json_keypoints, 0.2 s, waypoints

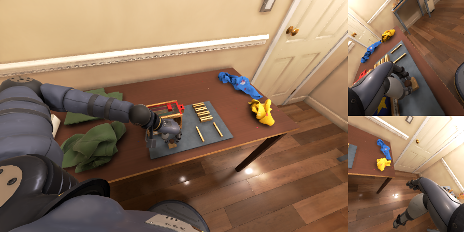R 385 -487 381, 0 0 -100, 100 0 0, 96, tips 15 -12 123, 21 106 124, 4 106 125, -13 107 122, -28 104 102. L 395 142 45, 0 0 -100, -60 80 0, 16, tips 15 -30 125, 24 -62 126, 6 -61 126, -10 -40 66, -21 -40 59. Base. Head 21 49. Camera 122 27 562, 61 23 -76, 35 -93 0
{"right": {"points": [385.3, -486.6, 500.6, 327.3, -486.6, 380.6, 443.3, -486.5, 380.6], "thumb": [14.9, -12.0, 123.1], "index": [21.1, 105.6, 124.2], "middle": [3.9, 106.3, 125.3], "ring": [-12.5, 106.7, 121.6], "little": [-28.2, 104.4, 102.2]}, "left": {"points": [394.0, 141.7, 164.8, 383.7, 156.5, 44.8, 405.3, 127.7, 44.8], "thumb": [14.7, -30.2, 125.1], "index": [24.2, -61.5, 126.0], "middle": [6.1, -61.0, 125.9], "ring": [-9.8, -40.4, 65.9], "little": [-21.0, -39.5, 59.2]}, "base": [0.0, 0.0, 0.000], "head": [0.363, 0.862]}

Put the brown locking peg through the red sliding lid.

{"right": {"points": [385.6, -486.6, 500.5, 327.5, -486.7, 380.5, 443.5, -486.6, 380.5]}, "left": {"points": [394.0, 141.9, 164.3, 388.5, 150.3, 44.3, 400.5, 134.3, 44.3], "thumb": [15.8, -43.2, 121.1], "index": [23.2, -56.5, 124.0], "middle": [6.1, -57.0, 123.9], "ring": [-9.8, -40.4, 62.9], "little": [-21.0, -39.5, 56.2]}}
